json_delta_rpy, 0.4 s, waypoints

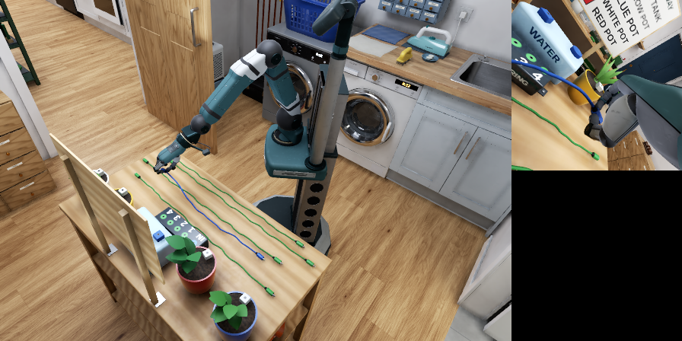R 540 330 134, 35 5 -93, 66 69 29, 4, tips 18 32 106, 18 58 108, 6 44 63. Base. Camera 171 1245 1038, 1 -73 -69, -100 -6 4

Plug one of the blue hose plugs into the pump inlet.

{"arm": {"position": {"x": -30.3, "y": 44.9, "z": 19.2}, "rotation": {"roll": 14.5, "pitch": 7.4, "yaw": -5.3}, "grip": 0.00, "thumb": {"thumb_x": 0.0, "thumb_y": 4.3, "thumb_z": -2.3}, "index": {"index_x": 1.1, "index_y": -5.9, "index_z": -3.0}, "middle": {"middle_x": 0.0, "middle_y": 1.0, "middle_z": -1.0}}, "base": {"forward": 0.1, "left": 0.0, "turn_left": 0.0}}
